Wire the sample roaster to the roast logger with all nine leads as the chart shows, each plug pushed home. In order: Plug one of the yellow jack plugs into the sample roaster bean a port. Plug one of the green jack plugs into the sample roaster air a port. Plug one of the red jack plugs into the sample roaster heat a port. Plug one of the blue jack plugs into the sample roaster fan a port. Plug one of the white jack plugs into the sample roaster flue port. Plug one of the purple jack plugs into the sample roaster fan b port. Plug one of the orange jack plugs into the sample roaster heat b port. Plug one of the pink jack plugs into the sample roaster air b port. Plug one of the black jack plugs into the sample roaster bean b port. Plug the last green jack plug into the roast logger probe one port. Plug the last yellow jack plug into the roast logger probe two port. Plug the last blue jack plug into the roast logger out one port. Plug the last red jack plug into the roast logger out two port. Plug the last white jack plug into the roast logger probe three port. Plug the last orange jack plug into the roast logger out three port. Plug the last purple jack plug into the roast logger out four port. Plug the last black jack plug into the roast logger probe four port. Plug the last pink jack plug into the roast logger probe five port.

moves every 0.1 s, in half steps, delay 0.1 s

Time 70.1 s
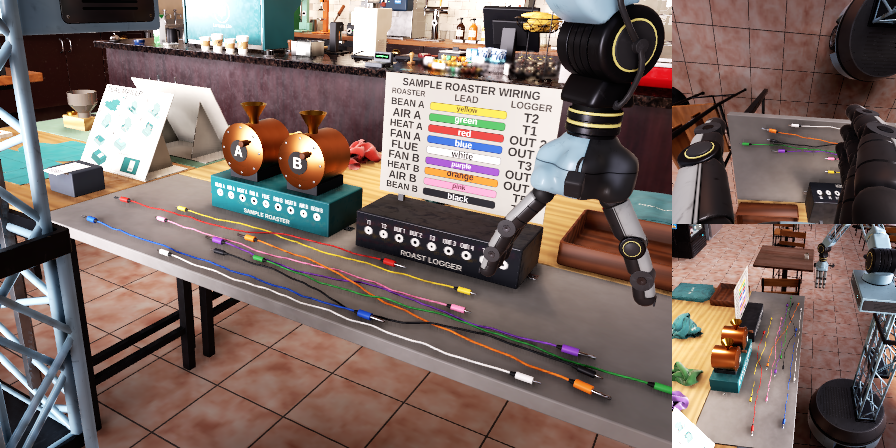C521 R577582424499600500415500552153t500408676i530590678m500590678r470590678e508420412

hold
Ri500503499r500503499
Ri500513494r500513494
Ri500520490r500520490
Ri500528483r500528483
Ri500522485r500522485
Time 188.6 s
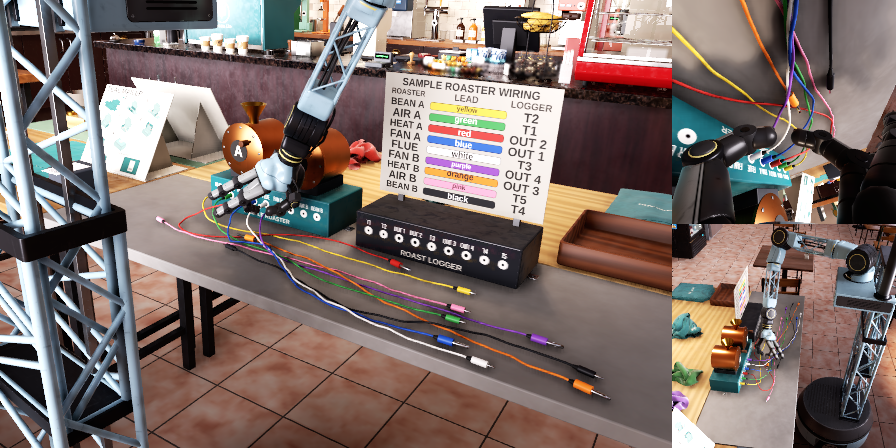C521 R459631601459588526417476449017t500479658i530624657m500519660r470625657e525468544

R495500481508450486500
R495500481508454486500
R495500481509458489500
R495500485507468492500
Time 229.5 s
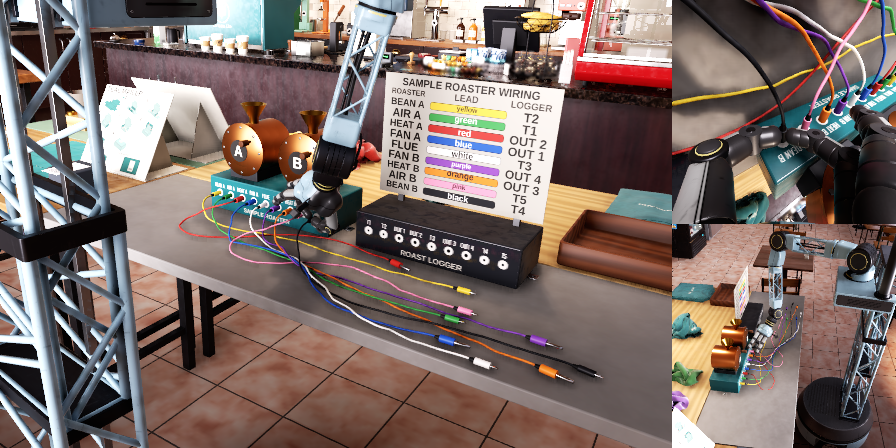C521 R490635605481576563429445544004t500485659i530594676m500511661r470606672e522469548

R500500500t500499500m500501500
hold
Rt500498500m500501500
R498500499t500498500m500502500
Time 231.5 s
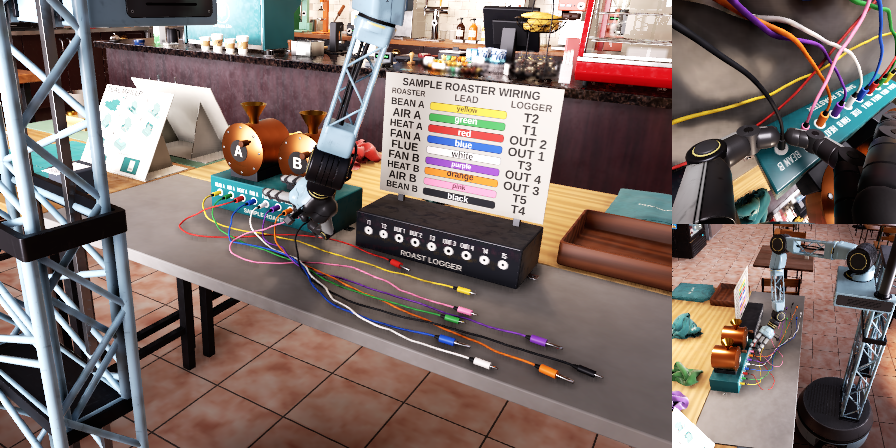C521 R487637604481572567431442543005t500483658i530623658m500511661r470624657e524474546

Rt500512494i500490508m500484490r500492506
R502500501t500511494i500491507r500492506
R504500505t500511494i500495504m500483490r500492506
R507500509t500512493m500482489r500492505
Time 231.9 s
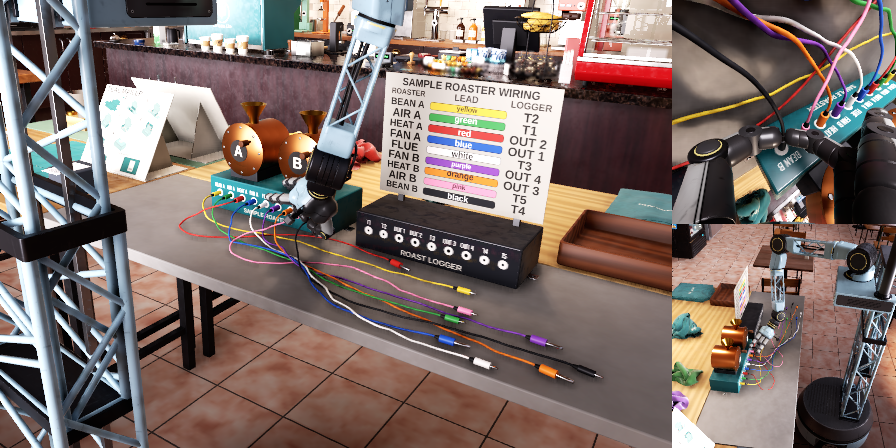C521 R487637604481572567431442543002t500485657i530610669m500510659r470615665e523474546

R508498514t500513492i500499501m500480487r500492505
R510498518t500515491m500477485r500492505
R512498519t500516490m500475483r500492505
R514498520t500517490m500474482r500492505
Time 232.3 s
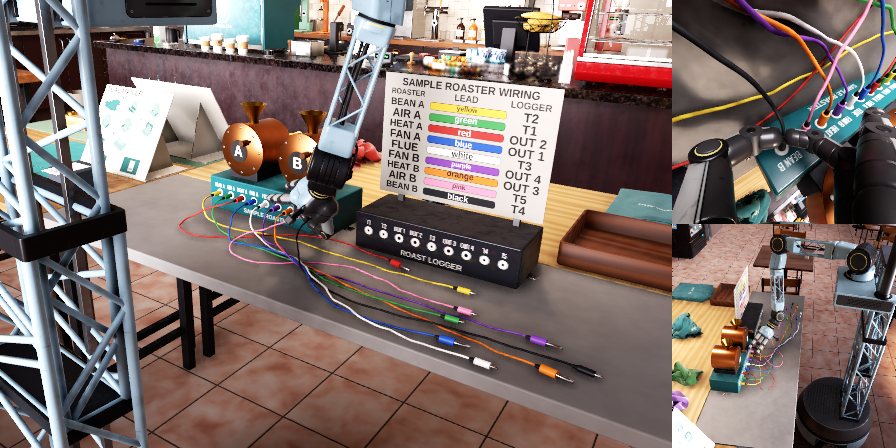C521 R488637605481572567431442543001t500486657i530608670m500510659r470605671e523474546

R510498515r500493504
Ri500501499
hold
hold
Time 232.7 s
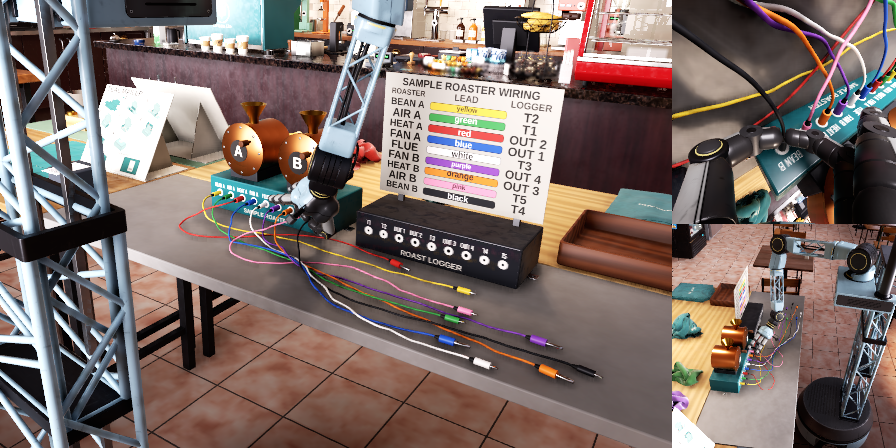C521 R488637606481572567431442543001t500486657i530606672m500510659r470598676e523475546

R507496509t500514491i500504497m500476484r500502499
R503496502t500506496i500509494m500488493r500513493
R502496501t500496500i500518487m500503499r500517490
Rt500493501i500516488m500509501r500523484
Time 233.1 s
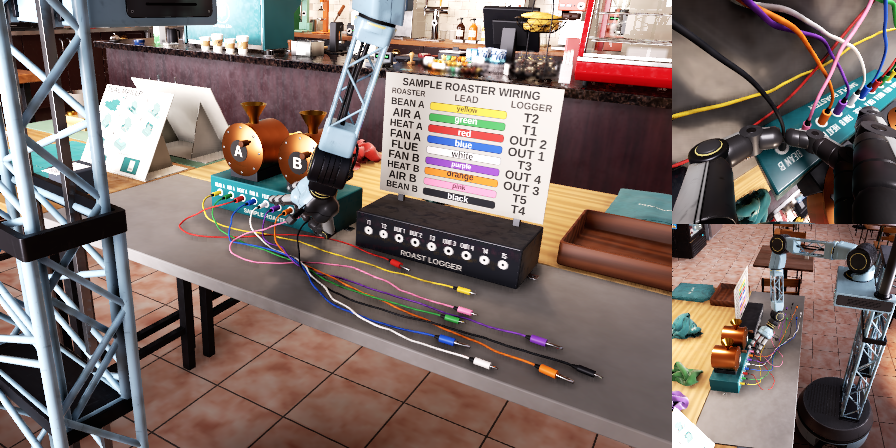C521 R488637605481572567431442543001t500486657i530607671m500510659r470604672e523474546

R502498501t500493501i500510492m500510501
R501498498t500493501i500506495m500508501r500509492
R500492488t500497500i500506495m500503500r500504496
R502482478t500499500e512484484
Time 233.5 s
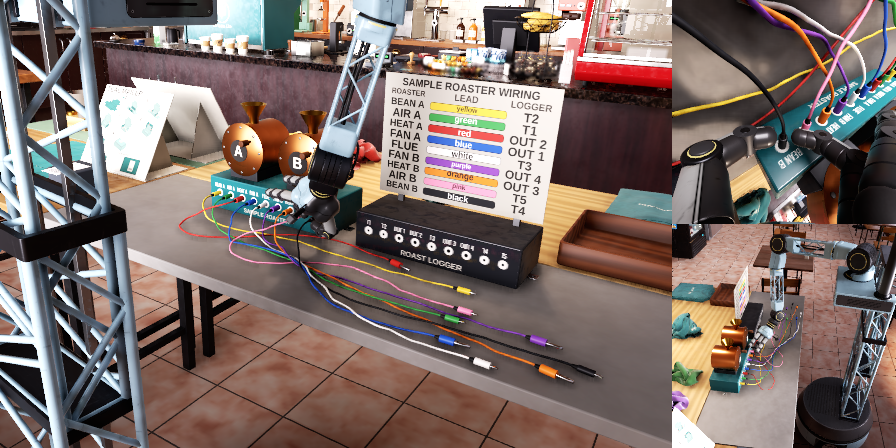C521 R488637605481572567431442543018t500478658i530622660m500520660r470622659e523474546

R500470461t500501500m500499500
R502462443501498498500r500501499
R520468428497496493500
R544482419491492488500
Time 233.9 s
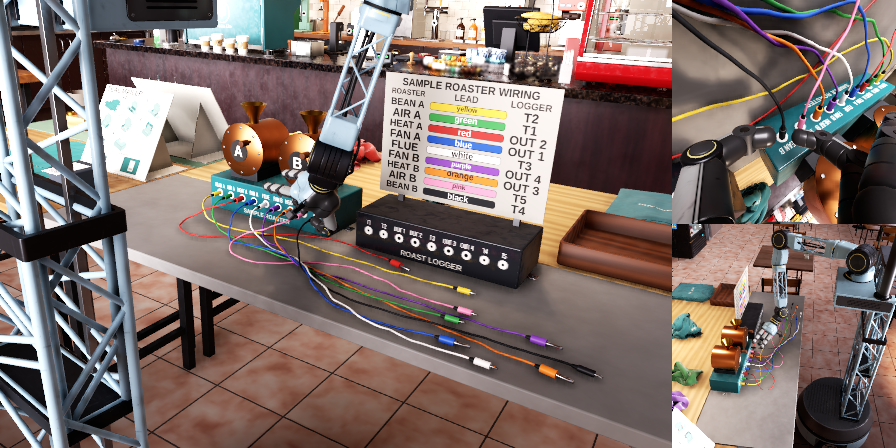C521 R488632598482572567431442543018t500478658i530624657m500519660r470624657e526469543

R566490413485488482500
R579492410481486477500
R591494414480484472500
R598500421479482469500e487456518
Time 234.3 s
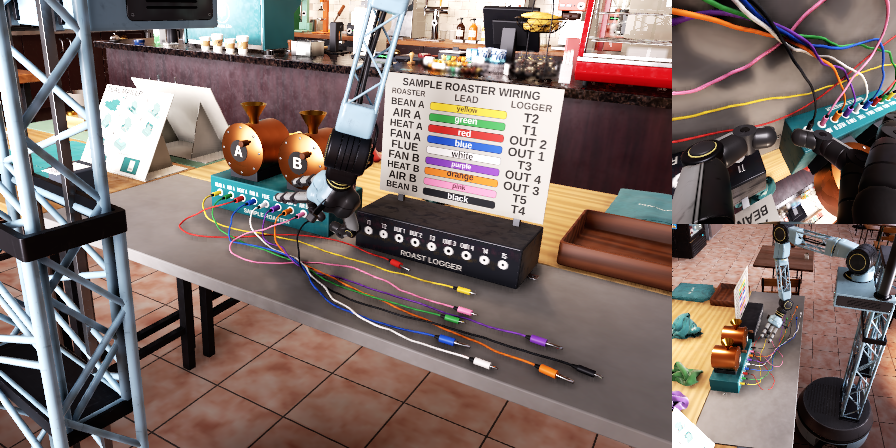C521 R502628579487580559420457542017t500479658i530624657m500519660r470624657e527459540

R607504431479484469500e484466523
R612506441479486469500e483478525
R607510454482486471500
R599508466487490476500
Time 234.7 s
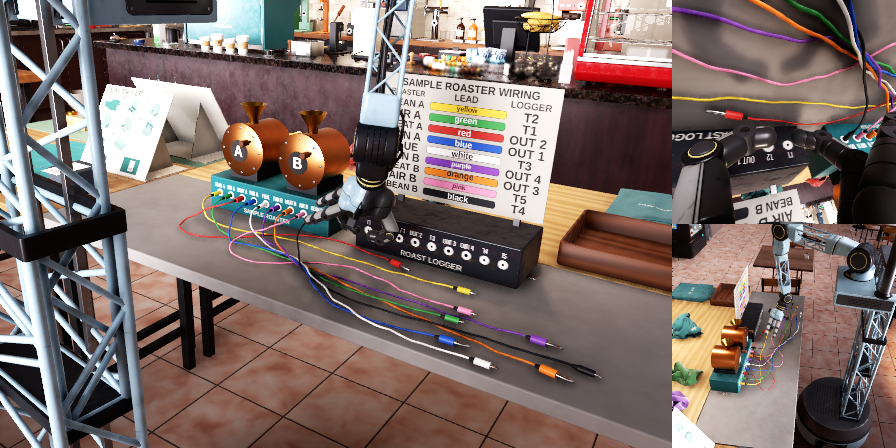C521 R523629565498589546409479536017t500479658i530624657m500519660r470624657e525453543

R579510477491494483500
R557508487494496490500
R529504494
hold
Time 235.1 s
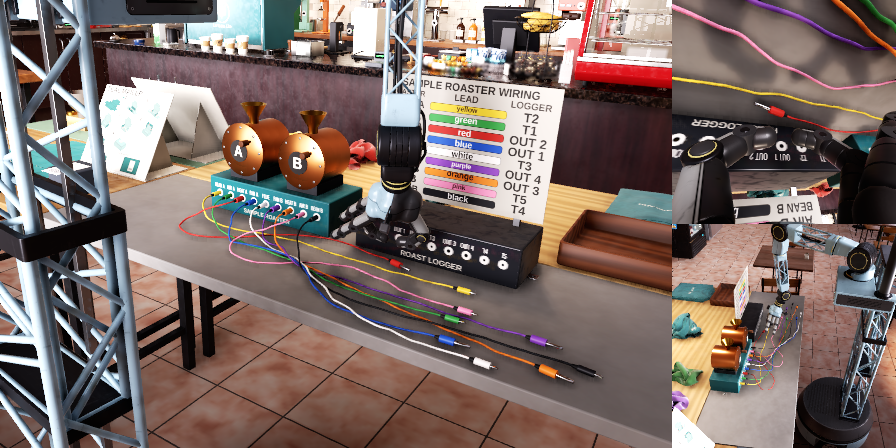C521 R538631560505591542406490532017t500479658i530624657m500519660r470624657e524453544

hold
hold
hold
R492508521503502502500
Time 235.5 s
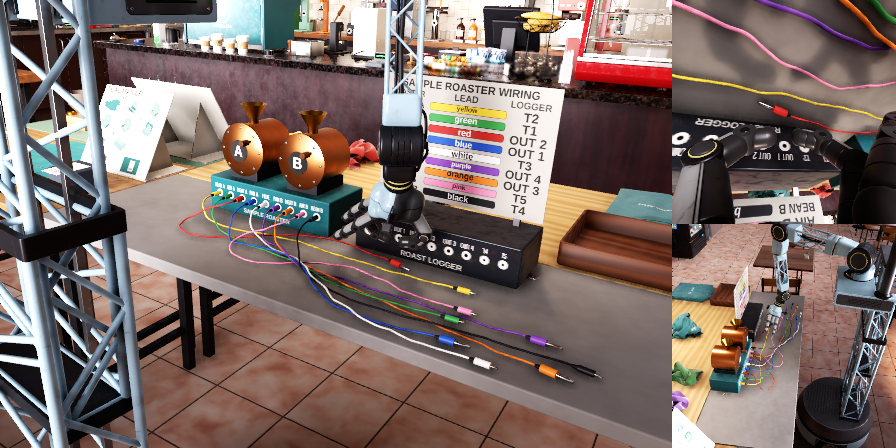C521 R538631560505591542406491532017t500479658i530624657m500519660r470624657e524453545

R486516543508504507500
R475526569512508514500
R473532580518510517500
R476544572515508514500
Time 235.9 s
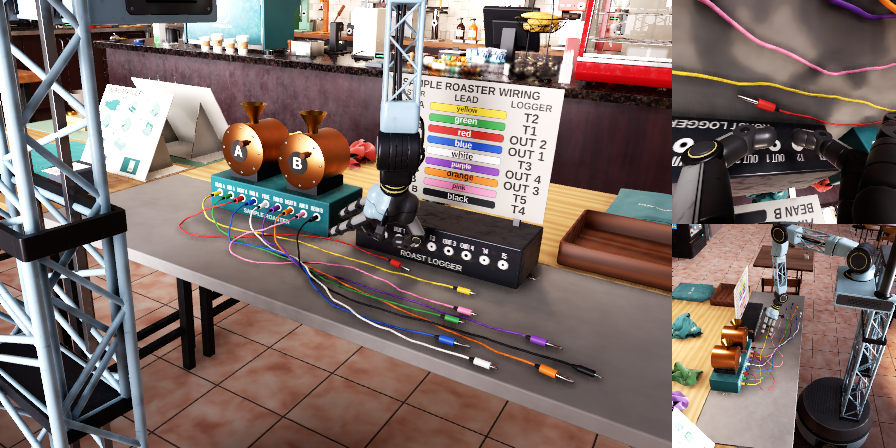C521 R535635570501588547408483535017t500479658i530624657m500519660r470624657e525457544

R484552551509504508500
R491548530
R497536512
R501518503502500501500
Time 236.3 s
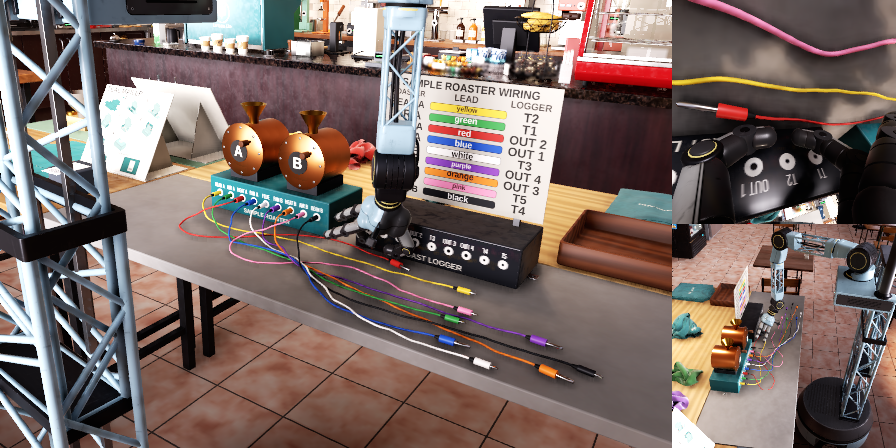C521 R532644580498586552410476536017t500479658i530624657m500519660r470624657e526468543

R499506497
R490500485
R480500472
R477500465
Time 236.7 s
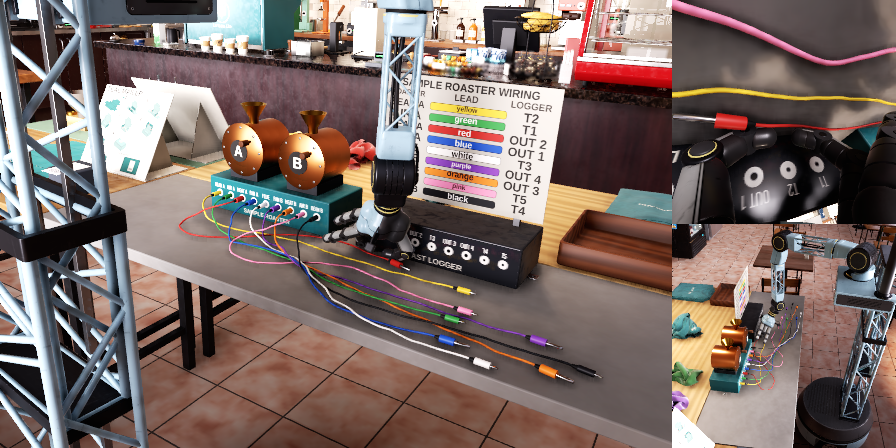C521 R531646578498585552410476536017t500479658i530624657m500519660r470624657e526471542

R476500462e505502491
R478500463e507504488
R477500461
R476500462
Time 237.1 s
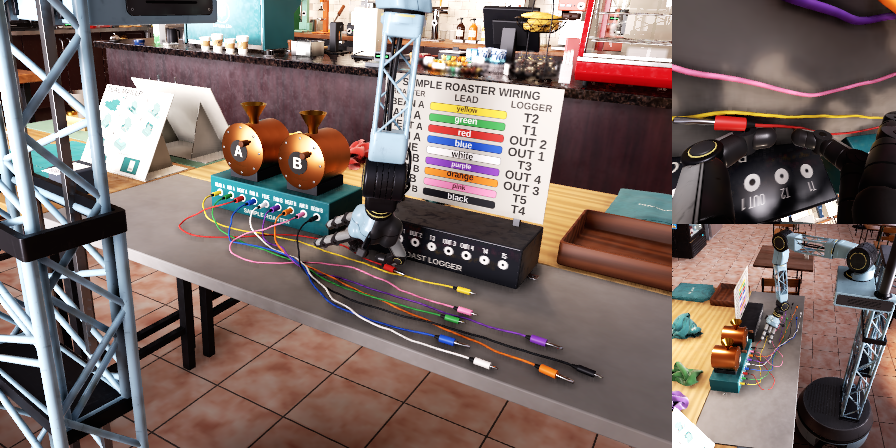C521 R526646572498585552410476536017t500479658i530624657m500519660r470624657e527470541

R476500462
R475502464
R478500463
R476500462
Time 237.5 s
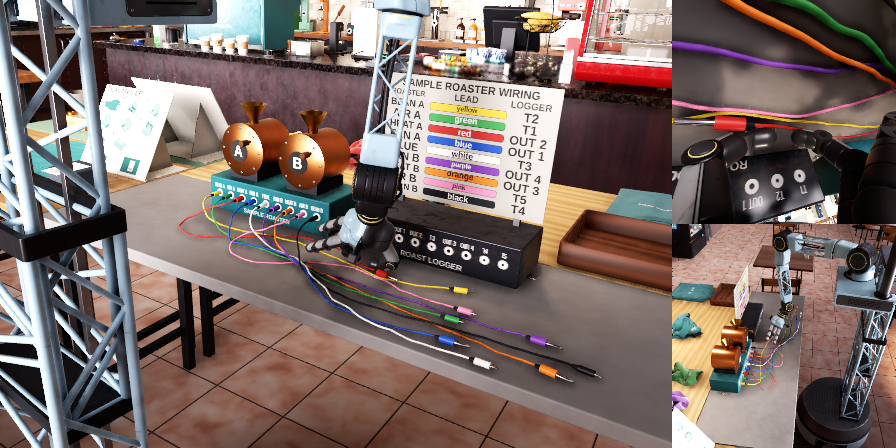C521 R521646563498585552410476536017t500479658i530624657m500519660r470624657e527471540

R478500466
R483498478
R493490491
R501468503
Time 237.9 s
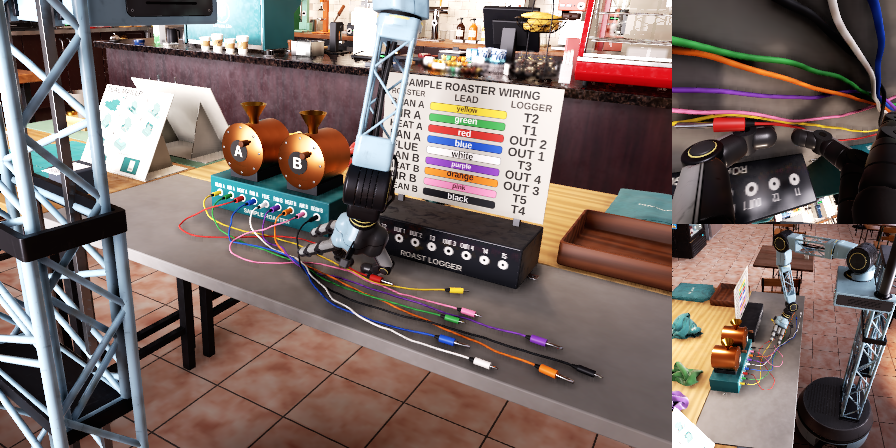C521 R517645558498585552410476536017t500479658i530624657m500519660r470624657e528472539

R503452507
R501462505
R502484501
hold
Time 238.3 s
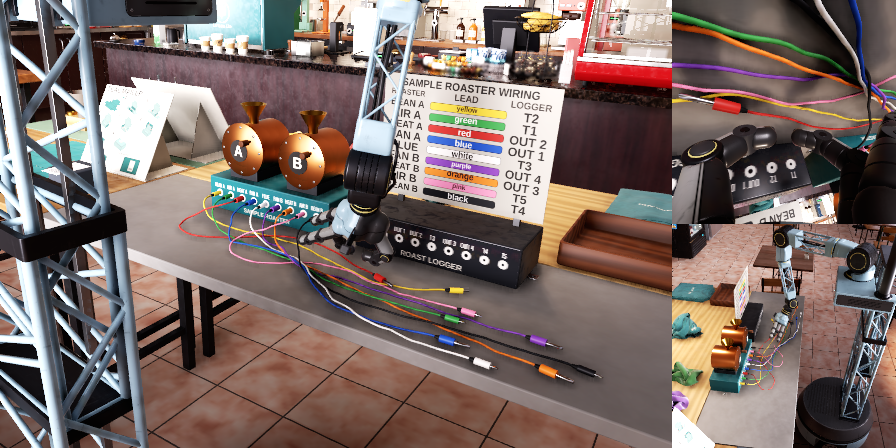C521 R518638558498585552410476536017t500479658i530624657m500519660r470624657e528465540

hold
hold
hold
R505488487498512499500
R512474472499526497500
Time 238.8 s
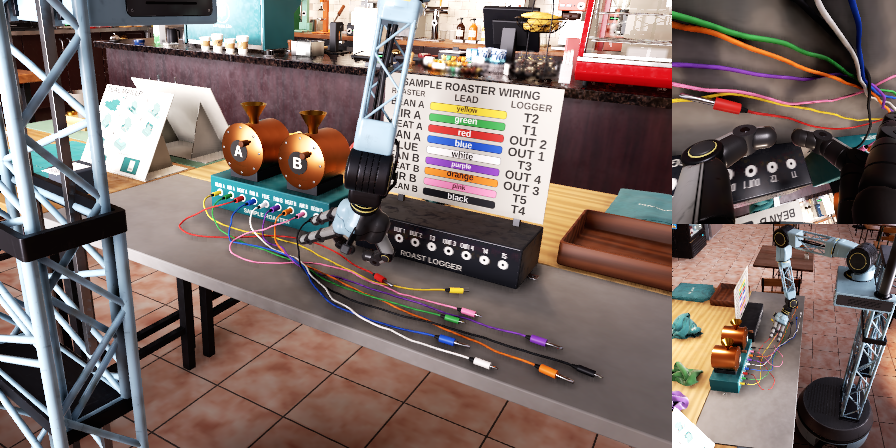C521 R518638558498585552410476536017t500479658i530624657m500519660r470624657e528464539

R519462460498542496500
R519460456495552497500
R521462457495558497500e499464497
R519468460495558497500e498470499
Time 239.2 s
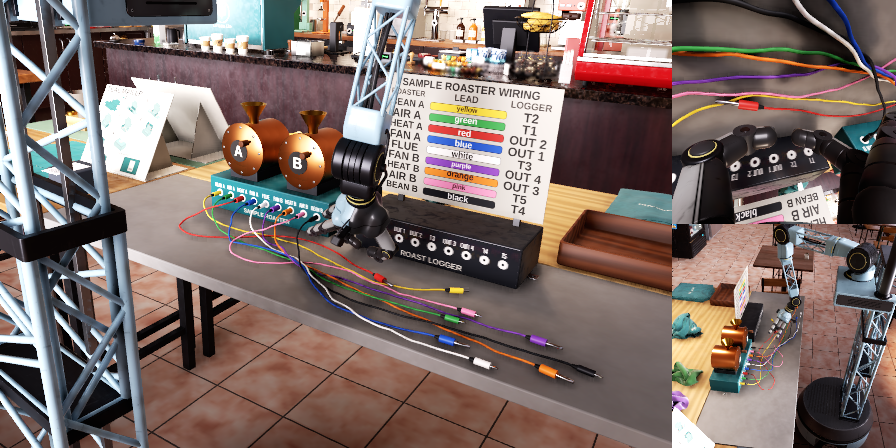C521 R522632551512586549422478558017t500479658i530624657m500519660r470624657e528459538

R519472460495558497500
R518474462494558499500
R517478464494558499500
R519480465494558499500
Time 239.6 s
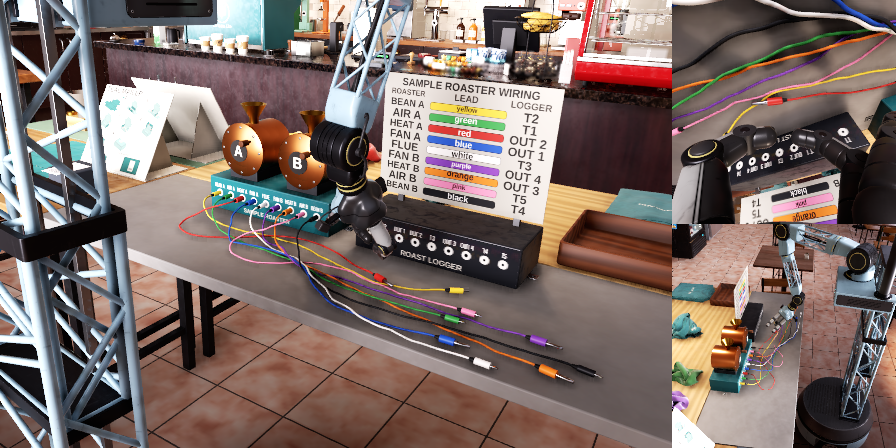C521 R526626543531588537451481585017t500479658i530625657m500519660r470624657e528453538

R520482463493558500500
R522484464493558500500e490472513
R523486462493558500500
R524488461493558503500
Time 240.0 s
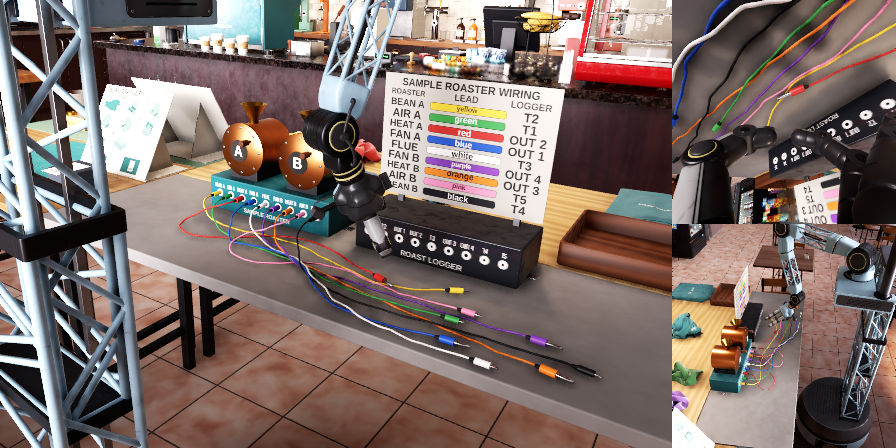C521 R530622535542589518489485598017t500479658i530625657m500519660r470624657e526448540

R526490457495558504500
R529492455495558504500
R530498450495554504500
R529500452495548504500e499488497
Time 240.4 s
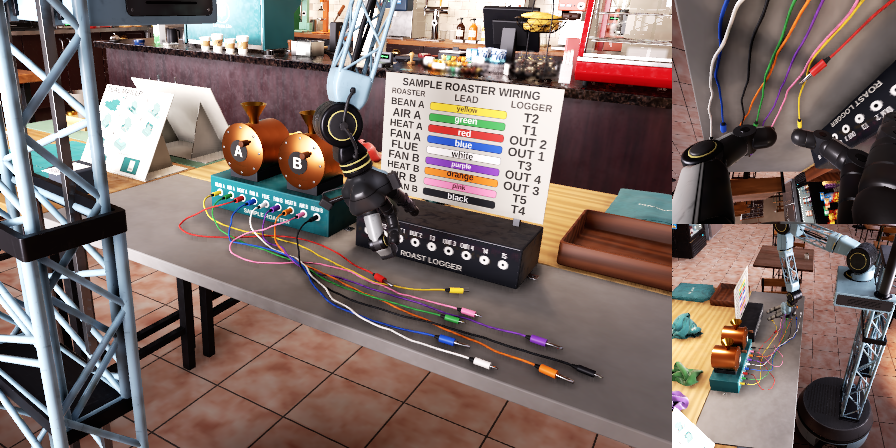C521 R535620526543590498529488595017t500479658i530625657m500519660r470624657e525444540

R526502457496536502500e502496492
R519502467496524502500e501500494
R511502481497512501500
hold
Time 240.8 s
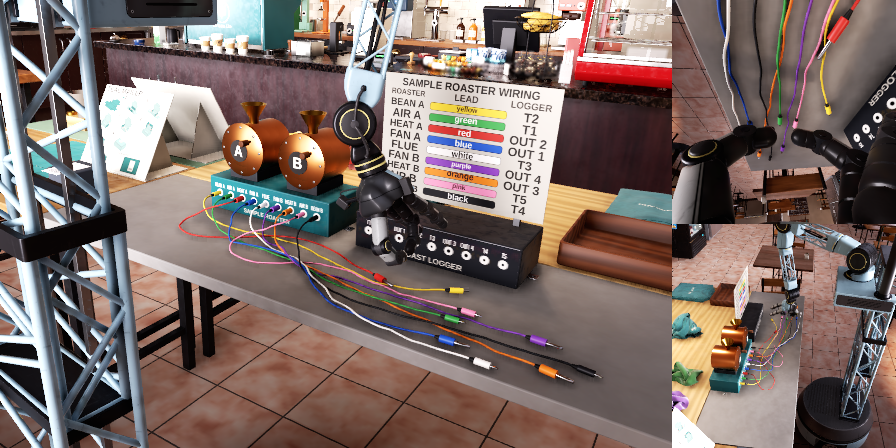C521 R540620517539591485553491584017t500479658i530625657m500519660r470624657e526442538

hold
R500500500500500500500
R500500500
hold
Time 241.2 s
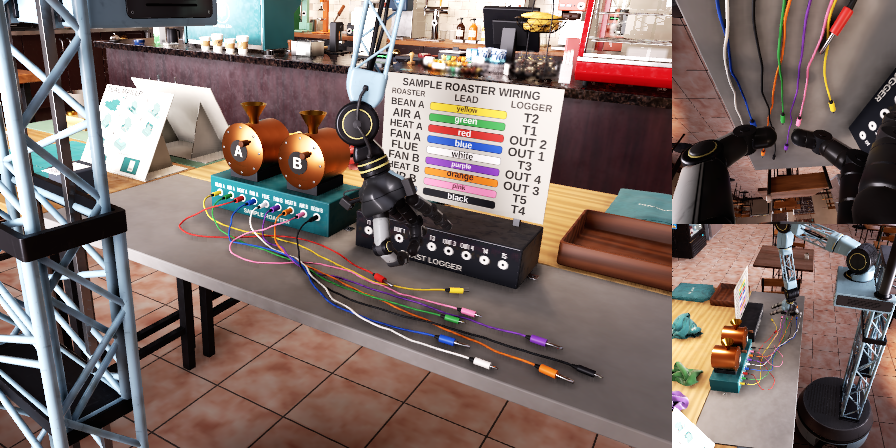C521 R540620516539591484555492583017t500479658i530625657m500519660r470624657e525442538

hold
R513514494
R530530485500498500500
R548550475
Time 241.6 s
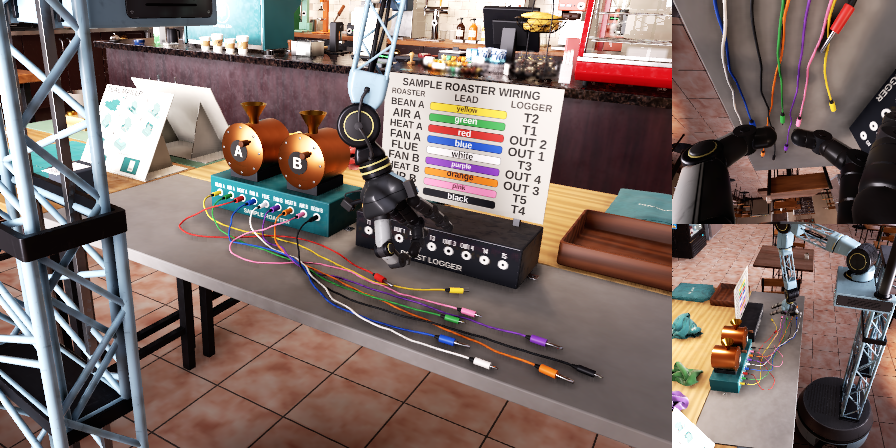C521 R542622515539591484555492583017t500479658i530625657m500519660r470624657e526443538

R558562469502496501500
R563568468502494501500
R561568469e528566456
R549566473500496500500e524562461
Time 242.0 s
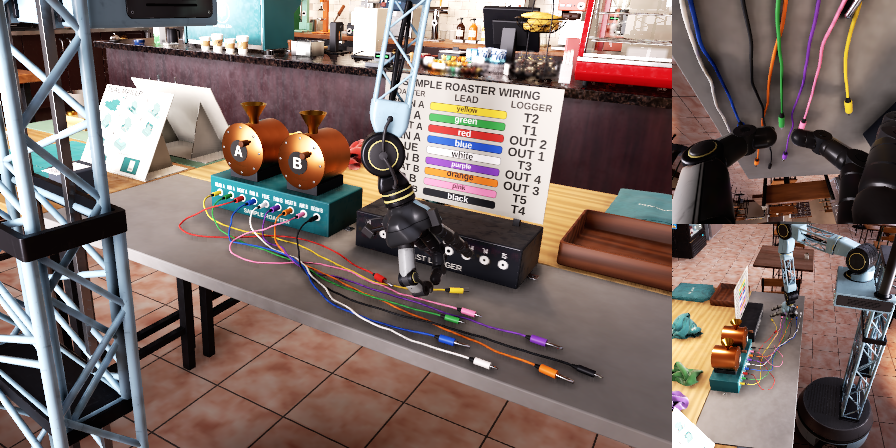C521 R552632510539591485552492585017t500479658i530625657m500519660r470624657e531454532

R535560481
R519546488
R510530494
R504514498
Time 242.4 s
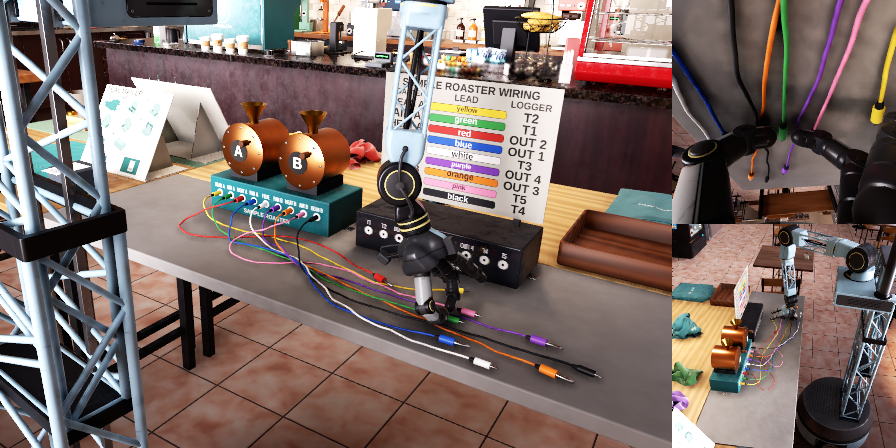C521 R560645506539591485551492586017t500479658i530625657m500519660r470624657e534466527

Ri500499501
Ri500499501
hold
Rt500502500m500497500
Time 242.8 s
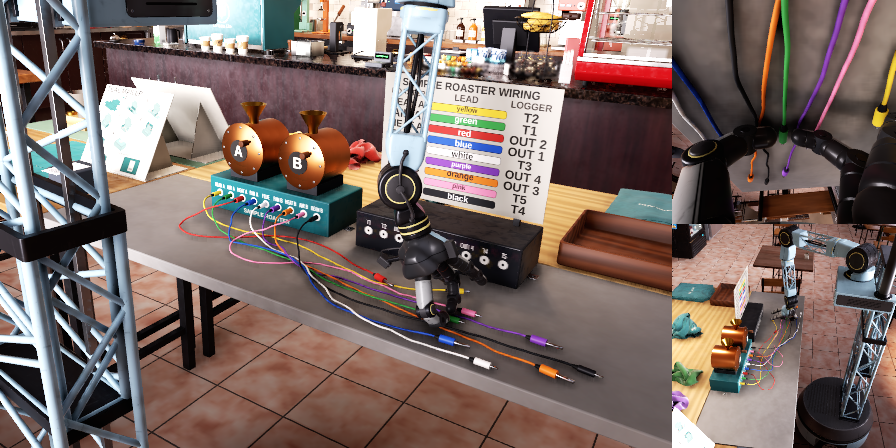C521 R560646506539591486551492586017t500479657i530626656m500519660r470624657e534467526

Rt500504500m500495500
hold
Rt500504500m500495500
Rt500503501m500495500
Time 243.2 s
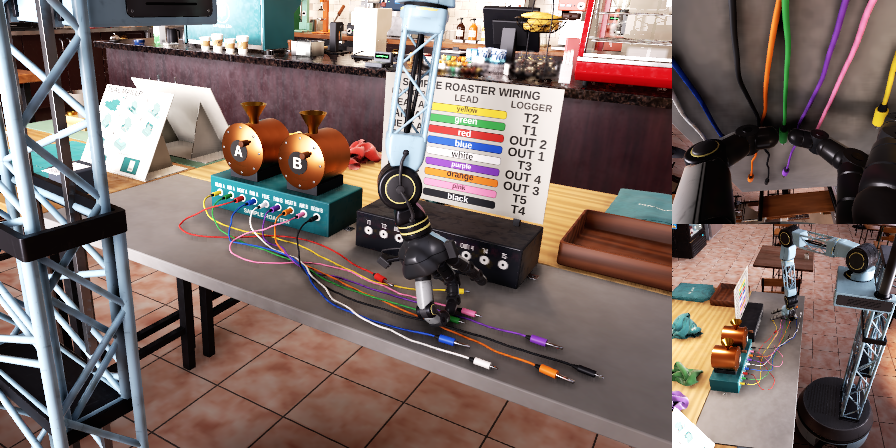C521 R560646506539591486551492586009t500482657i530626656m500515660r470624657e534467526

Rt500503501m500495500
Rt500504500m500495500
Rt500501499m500497498
Rt500506496i500496503m500490494r500496504
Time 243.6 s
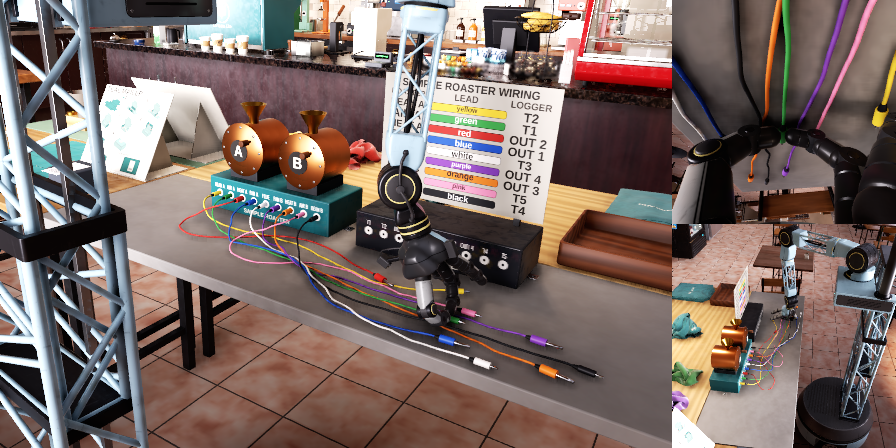C521 R560646506539591486551492586004t500484658i530626656m500511661r470624657e534467526

Rt500510494i500492507m500484490r500493506
Rt500512494m500482489r500493506
Ri500493506r500492506
Ri500493506r500492506
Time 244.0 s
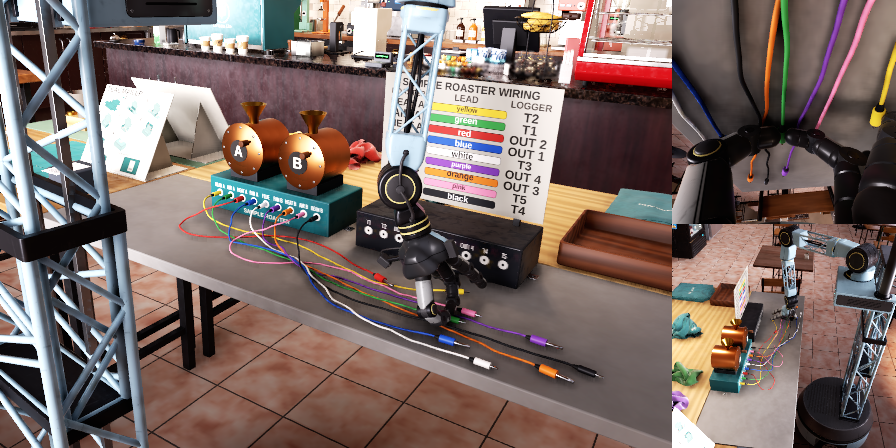C521 R560646506539591486551491586004t500484658i530623658m500511660r470618662e534467526

Rt500512493i500492506r500492506
Rr500492505
Ri500492506r500492505
Ri500492506r500492505
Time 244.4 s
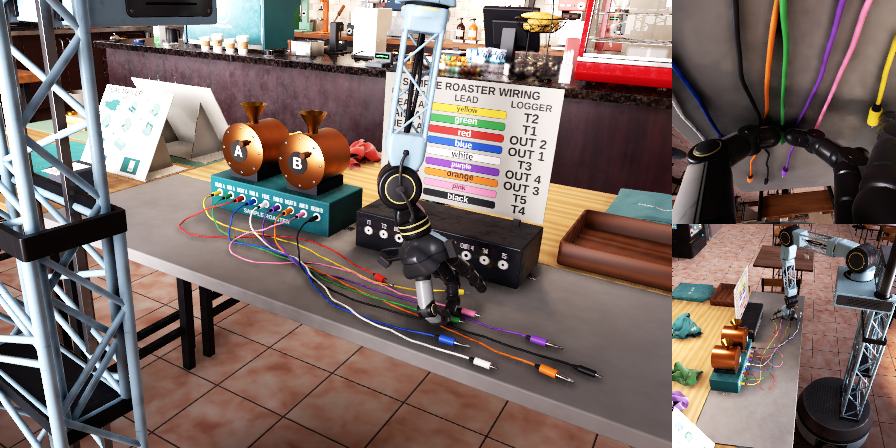C521 R560646506539591487551491586004t500484659i530621660m500511660r470608669e535467525

Rr500492505
hold
R499502497t500514492m500479487
R500490500t500515490i500492506m500477485
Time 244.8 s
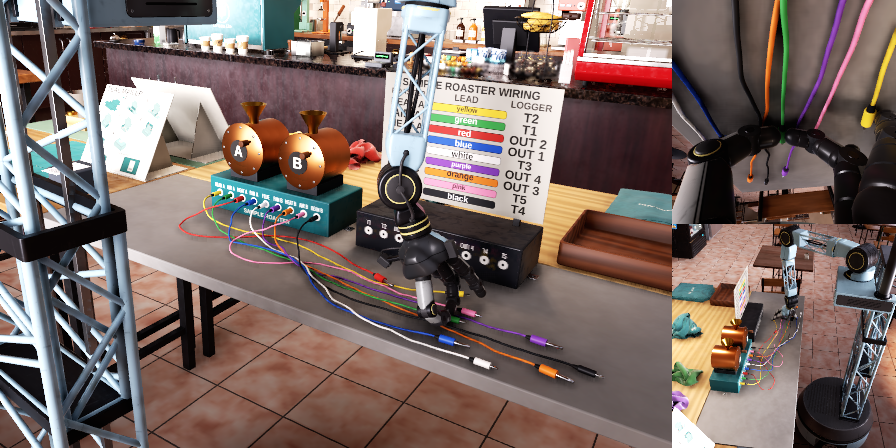C521 R560646506539591486551491586004t500484659i530616664m500511660r470600674e535467525

R500472500t500516490i500492505m500476484r500499500
R500446500i500492505
R495428504500498500500i500492505r500499500
R477434531505486499500i500492505r500497501
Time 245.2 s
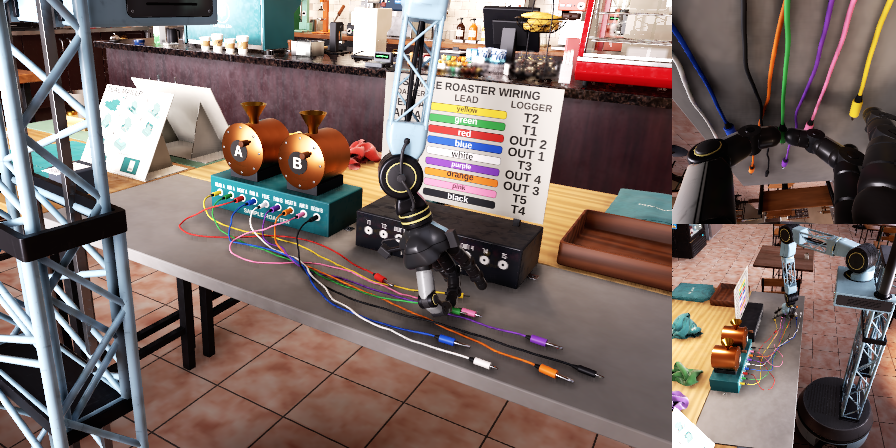C521 R560639506539591486551491586004t500484659i530607670m500511661r470598675e534462526

R452448560508472498500i500492505e499448490
R437460579512458496500i500493503r500497501e503464483
R434462587515450495500e506476474
R436468580518446497500e512482465
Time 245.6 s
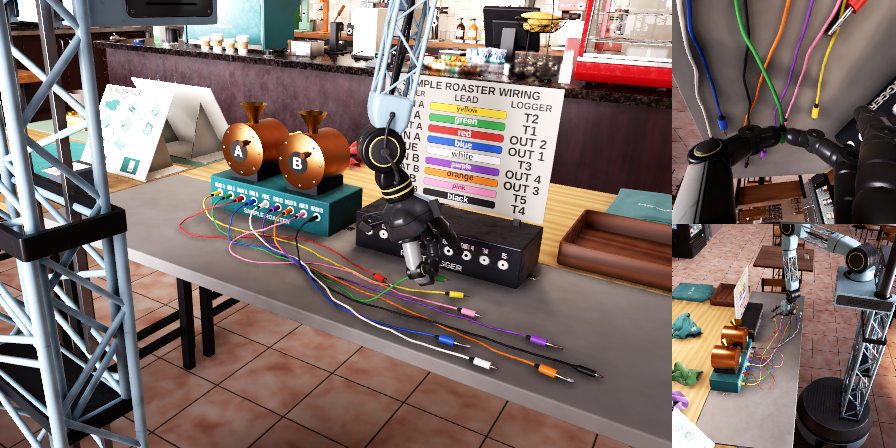C521 R551628518543591500531485594004t500484659i530598675m500511661r470595676e534451525

R444470574520444498500i500498501e513488459
R446476570520444498500e516494454
R446484570521444501500
R447488569520444505500
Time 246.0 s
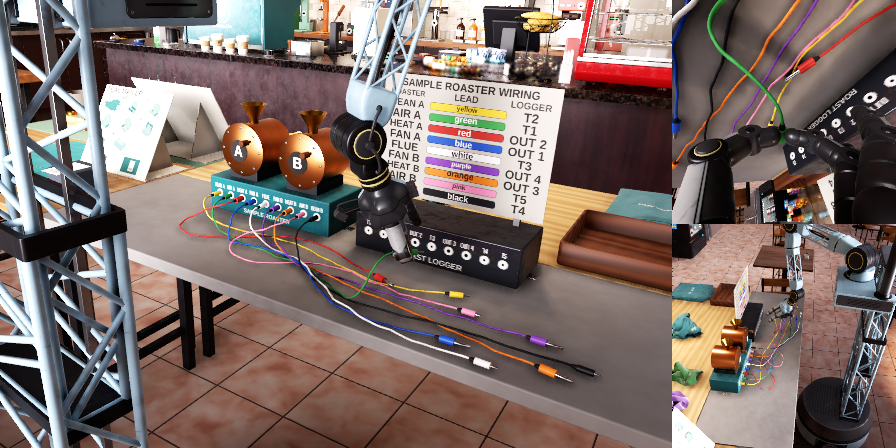C521 R540623534539588526495474596004t500484659i530595676m500511661r470594676e535448519

R450494568519444507500
R450500568519444507500
R448506571518444509500
R447514573517444510500e518534446
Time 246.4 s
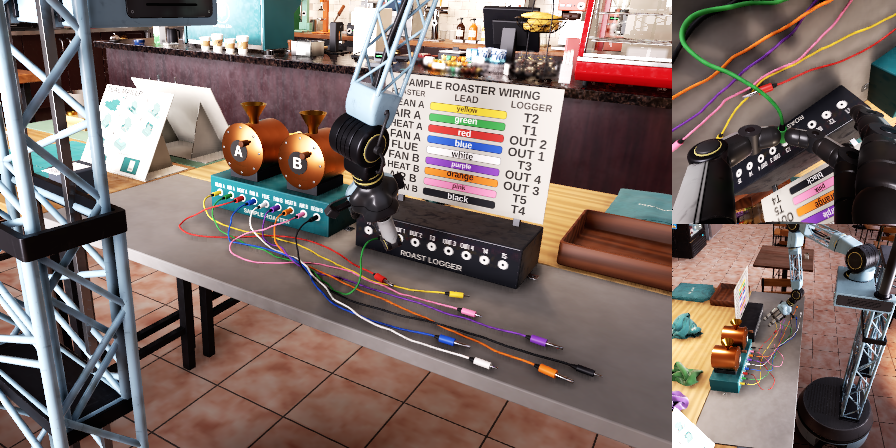C521 R529621548521585549461462584004t500484659i530595676m500511660r470594676e538449512

R448522576516444512500
R453528575513450513500
R457530572512456512500
R466534573510462511500e515570444
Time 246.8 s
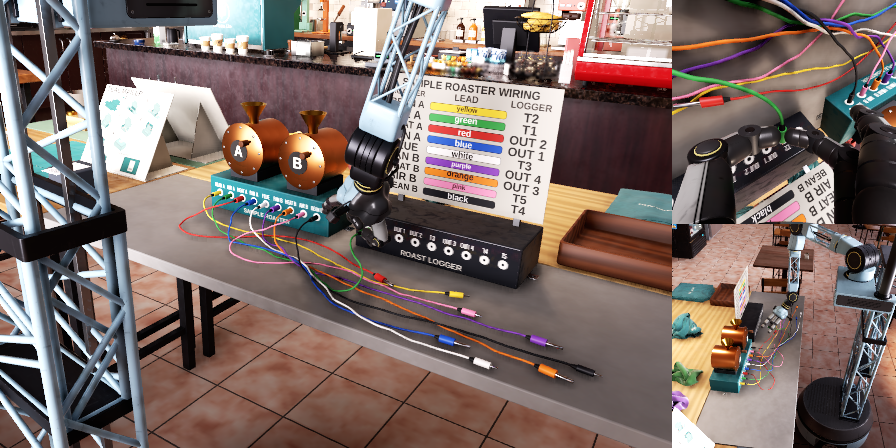C521 R518626564496580560438451561004t500484659i530595676m500511660r470594676e541456504

R487544569507470509500
R508548561503478507500
R514536546502488504500e490538548
R512518531
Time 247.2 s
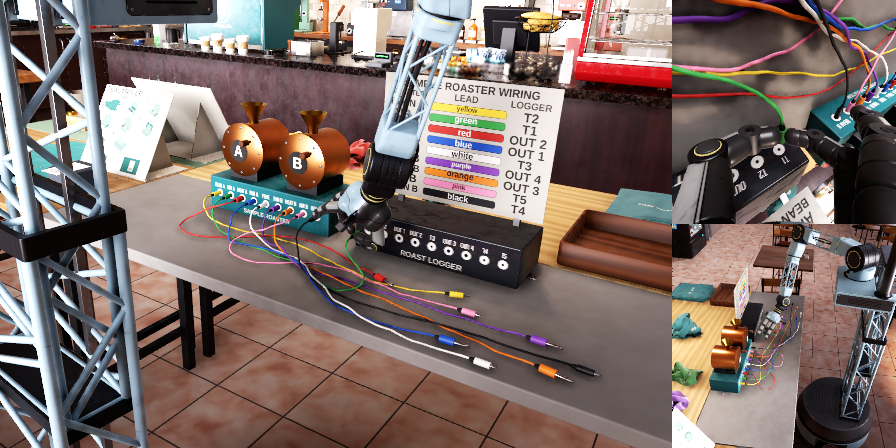C521 R516634577480577560430445546004t500484659i530595676m500511660r470594676e542470498

R506506513
hold
R501500498
hold
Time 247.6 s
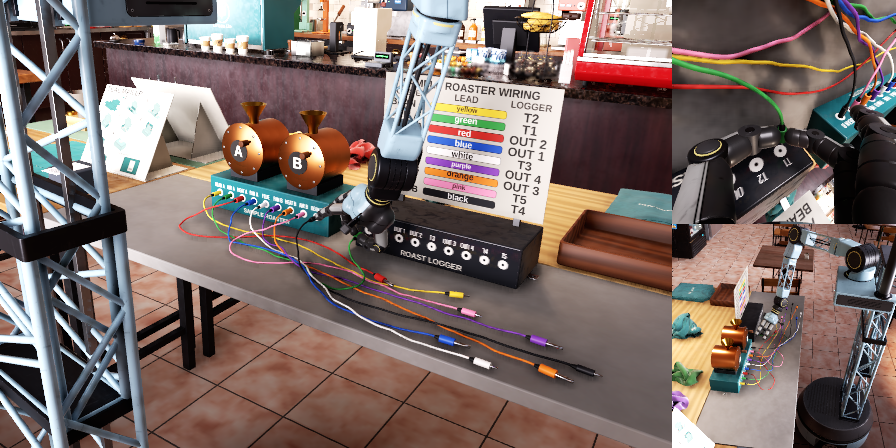C521 R517635579479577561430445546004t500484659i530595676m500511660r470594676e541471505

hold
hold
R506500501500502500500
R509498505499504502500
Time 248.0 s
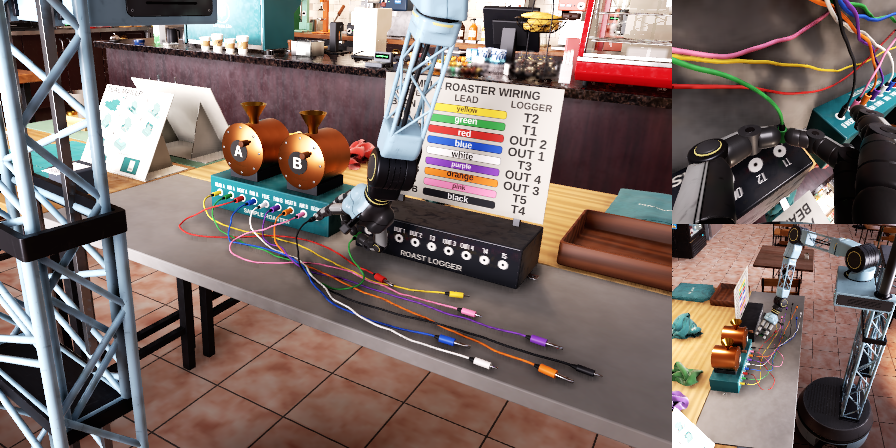C521 R517635580479577561430445546004t500484659i530595676m500511660r470594676e541471505

R510498511499506502500
R511498513
R509500512
R507500511500502500500
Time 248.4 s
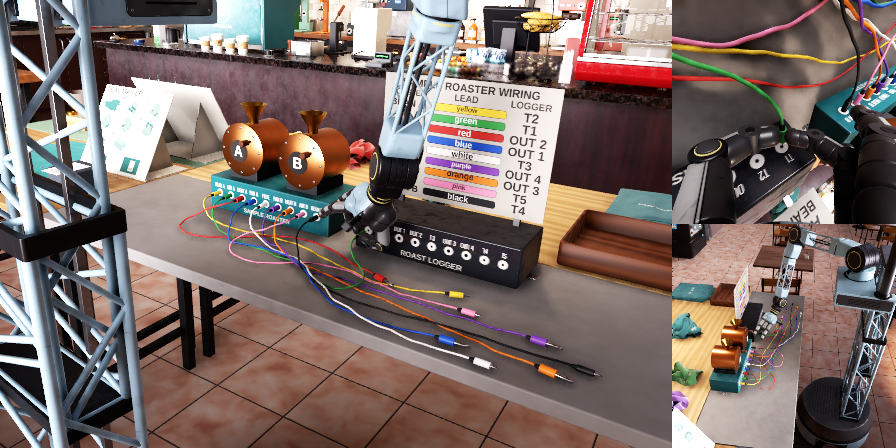C521 R519635582480577561432445548004t500484659i530595676m500511660r470594676e541471506

R506500510
R506500510
hold
hold
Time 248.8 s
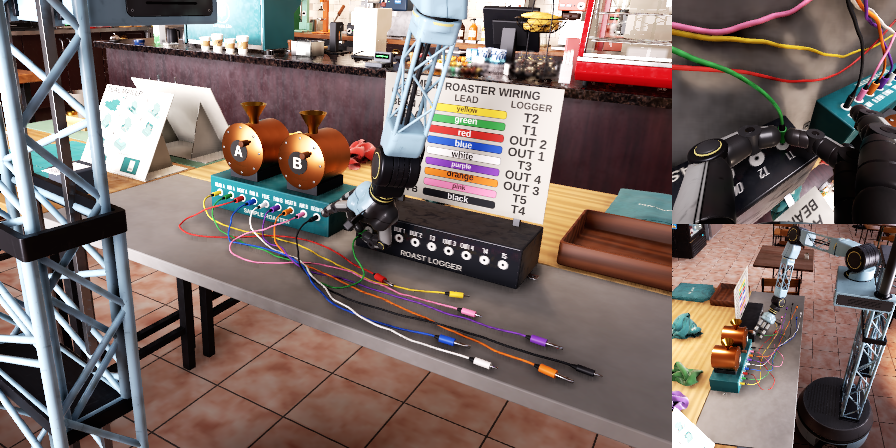C521 R521635583481577561432445549004t500484659i530595676m500511660r470594676e540471507

hold
R502498504t500519487m500473482
Rt500520486m500472480
R505500508
R506500513
